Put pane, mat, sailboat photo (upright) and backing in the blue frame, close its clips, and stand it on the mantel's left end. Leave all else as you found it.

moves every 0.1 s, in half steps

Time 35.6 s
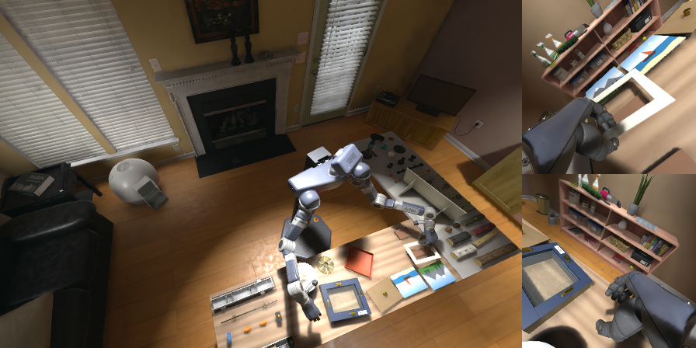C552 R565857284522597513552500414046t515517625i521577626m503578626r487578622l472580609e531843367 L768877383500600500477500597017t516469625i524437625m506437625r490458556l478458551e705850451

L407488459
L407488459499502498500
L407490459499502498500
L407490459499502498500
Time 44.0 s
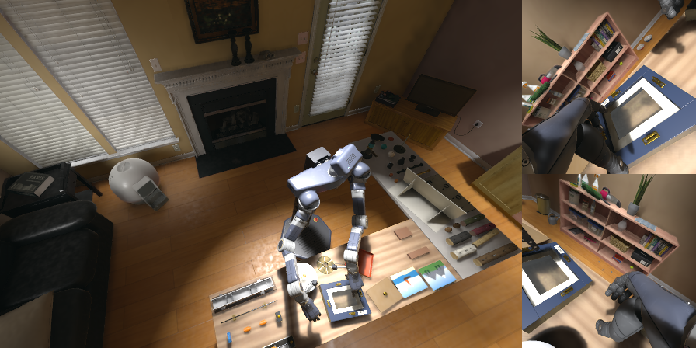C552 R565857284522597513552500414046t515517625i521577626m503578626r487578622l472580609e531843367 L625866314511599502483500599070t515510624i517395624m506457581r490460566l478461560e655836404

Lm500500491
Li499500500m500500495
R506498504t500505500i500495500m501495500r500495500l500496500 L503498503t500497501i499504501m500500498
R533504509499498503500l500495500 L517496508498502501500t500489501i499512501
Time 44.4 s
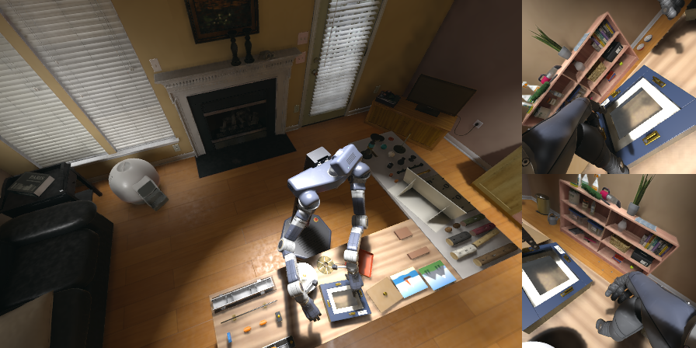C552 R566858284522597513552500414040t516519625i521574626m504575626r487575622l472577609e531843367 L626866314511599502483500599068t515510624i515398625m506457574r490460566l478461560e655836404

R566508514497494503500t500501500i500499500m500499500r500495500l500495500 L535494515494504501500i500511501
R589510517495494504500t500511498i500495499m500497499r500498500 L562492525490504502500t500488500i500513500
R597512520495494504500t499502500i500498500m500498500 L584488530487506501500t500489500i500513500
R599514521495494504500t500508498i500495499m500497499 L594486534486508502500t500488500i500513500
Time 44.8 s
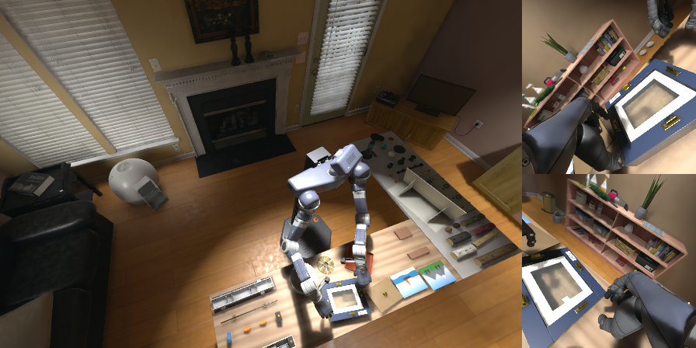C552 R585861287518598512556499417031t515525624i521570625m504572625r487572622l472574609e537847367 L640864318510599493487508599043t515494625i515416625m506457574r490460566l478461560e665844410

R599514521495494504500t500497500i500501500m500499500 L594488534484508503500t500488500i500513500
R599514521497494503500 L594492534486506502500t500489500i500512500
R597514520497494503500t500495501e531500486 L596496533486506502500t500490500i500511500
R597514520495492504500 L596500533486508502500t500491500i500505500
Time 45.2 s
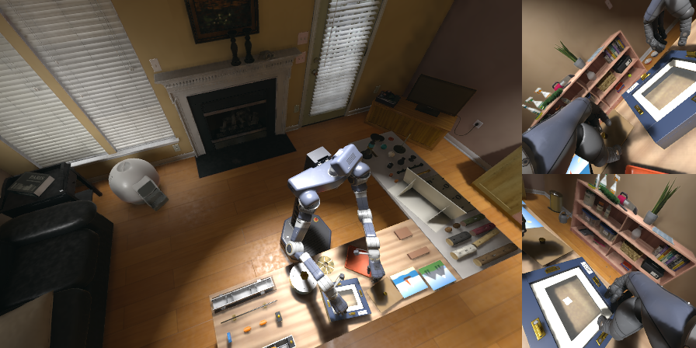C552 R606864291514598510560499420033t515523624i521571625m504571625r487572622l472574609e544849365 L661863325508598481492519598022t515480625i515430625m506457574r490460566l478461560e675854424

R599512519495494504500 L596504533486508502500t500501500i500501500
R599514521495494504500 L596510533486506502500t501491498i502512497m500500499r500499499l501500499
R598514522495494504500 L596514533484506503500t500497500i500502500m500499500r500500501
R598514522495494504500 L594516534484508503500t500496500m500500501r500500501
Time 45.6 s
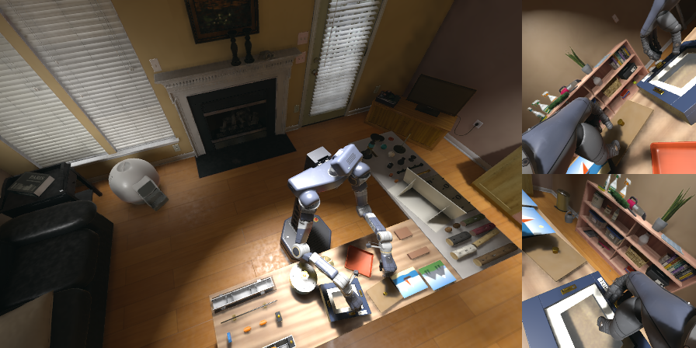C552 R628868295510599508564499423034t515522624i521571625m504571625r487572622l472574609e553849362 L682865331505595469497531595014t515474624i516435625m506456574r490460566l479461559e680861438

R599514521495494504500 L594516534486508502500t501489498i501508498m500500499r500500499
R599512519495494504500e551480477 L596516533485506500500t500499500i500499500m500500501r500499500
R597512520495494504500 L596516533485508500500l500500501
R597514520495494504500 L596516533486508502500m500500501r500500501
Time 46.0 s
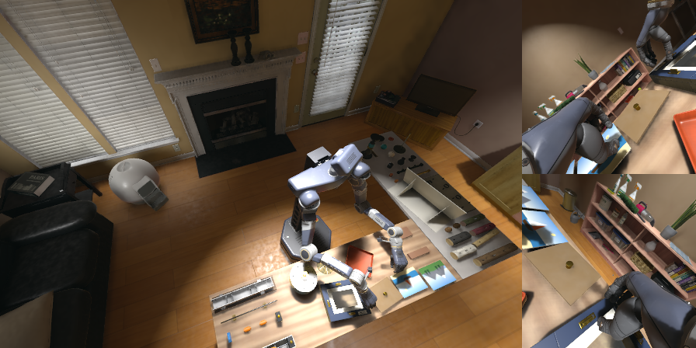C552 R649871299506600505567499426034t515522624i521571625m504571625r487572622l472574609e565845358 L703869338502591459502541591012t515472624i516434625m506456575r490459566l479461560e681864449

R597516520495494504500 L596516533484508503500
R597514520495494504500 L594518532484508503500e525496522
R597512520495492504500 L594518532486506502500
R597512520495494504500 L594516532485506500500
